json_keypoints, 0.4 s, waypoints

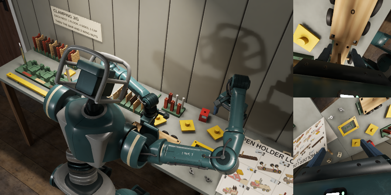R 363 -446 1118, 1 0 -100, 29 96 0, 110. L 304 -98 875, 0 0 -100, -100 -6 0, 61. Base. Camera -514 -564 1983, 63 38 -68, 54 -84 4
{"right": {"points": [362.1, -446.4, 1237.6, 344.6, -508.6, 1117.4, 382.2, -384.1, 1117.9]}, "left": {"points": [303.3, -97.8, 995.1, 263.3, -100.2, 875.0, 343.9, -95.7, 875.2]}, "base": [0.0, 0.0, 0.000]}

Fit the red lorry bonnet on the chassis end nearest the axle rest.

{"left": {"points": [306.2, -85.9, 1074.4, 265.2, -102.0, 955.7, 340.7, -73.8, 953.2]}, "base": [-0.1, -0.1, 0.000]}
